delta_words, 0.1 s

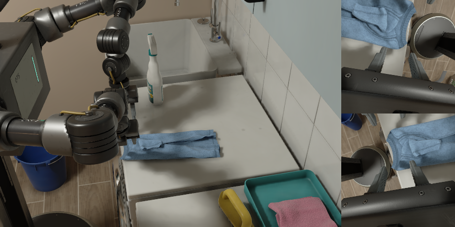R -175 908 1045, 1 88 47, 100 -5 7, 50. L -183 907 1159, 6 98 -17, -100 5 -7, 50. Base. Camera 995, -2 61 80, 100 3 0

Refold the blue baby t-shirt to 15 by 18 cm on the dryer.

R left 6 down 21 away 1 tipaway 0 L left 5 down 21 near 5 tipleft 1 open 1 B500500500
